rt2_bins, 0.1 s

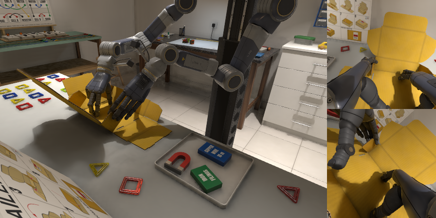R 588 -186 815, 2 0 -100, 90 44 2, 91, tips 14 -9 123, 23 99 126, 6 97 124, -10 41 65, -21 40 59. L 576 -76 875, 18 -62 -76, -87 -46 17, 96, tips 15 37 106, 22 -128 109, 2 -134 106, -12 -131 105, -30 -124 84. Base. Camera 961 498 1209, -65 -60 -47, -69 72 3

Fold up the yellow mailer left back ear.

0 128 128 128 128 128 128 52 128 128 128 128 128 128 128 128 128 128 128 128 128 128 128 123 129 127 130 125 121 0 128 128 128 128 128 128 128 128 128 128 128 128 128 128 128 128 128 128
